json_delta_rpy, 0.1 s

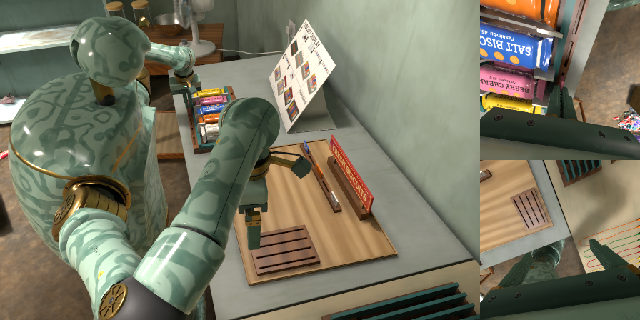R 370 -244 314, 0 0 -100, 0 -100 0, 110. L 203 534 74, -2 17 -99, -99 -12 0, 3. Base. Camera 335 -679 838, 4 75 -66, 100 -8 -3

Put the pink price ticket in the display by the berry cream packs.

{"left": {"position": {"x": 0.1, "y": -0.1, "z": -1.8}, "grip": 0.00}}
